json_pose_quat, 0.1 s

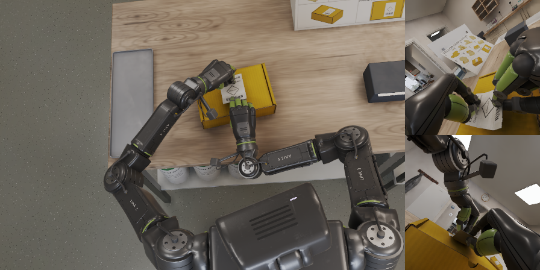R 517 74 963, 88 9 -47, 47 5 88, 0, tips 17 43 123, 18 52 125, 6 45 63, -10 43 56, -22 42 51. L 595 78 953, 27 -31 -91, -58 71 -41, 0, tips 15 -40 123, 24 -48 125, 6 -48 124, -10 -41 60, -22 -40 55. Base. Camera -8 68 2179, 32 8 -94, -3 -99 -10
{"right": {"position": [0.517, 0.074, 0.963], "rotation": [0.345, 0.575, 0.637, 0.381], "gripper": 0.000, "thumb": [0.017, 0.043, 0.123], "index": [0.018, 0.052, 0.125], "middle": [0.006, 0.045, 0.063], "ring": [-0.010, 0.043, 0.056], "little": [-0.022, 0.042, 0.051]}, "left": {"position": [0.595, 0.078, 0.953], "rotation": [0.077, -0.330, 0.920, -0.197], "gripper": 0.000, "thumb": [0.015, -0.040, 0.123], "index": [0.024, -0.048, 0.125], "middle": [0.006, -0.048, 0.124], "ring": [-0.010, -0.041, 0.060], "little": [-0.022, -0.040, 0.055]}, "base": [0.000, 0.000, 0.000]}

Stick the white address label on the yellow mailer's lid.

{"right": {"thumb": [0.021, 0.059, 0.116], "index": [0.021, 0.030, 0.114], "ring": [-0.011, 0.042, 0.057], "little": [-0.021, 0.041, 0.051]}, "left": {"position": [0.594, 0.078, 0.950], "rotation": [0.076, -0.330, 0.920, -0.196], "thumb": [0.015, -0.043, 0.122], "index": [0.024, -0.049, 0.125], "ring": [-0.010, -0.041, 0.059], "little": [-0.021, -0.041, 0.054]}}
